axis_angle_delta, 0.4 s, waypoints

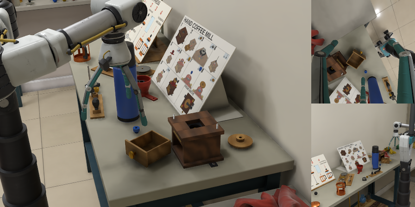R 270 -432 207, -1 1 -100, -35 94 2, 175, tips 0 -96 200, 83 48 200, -83 48 200. Base. Camera -61 -1370 733, 38 80 -46, 89 -45 -4

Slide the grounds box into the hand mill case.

position: 0.5 0.2 -0.2; rotation: -0.40 -0.24 0.89 1.9
base: 0.0 0.0 0.0
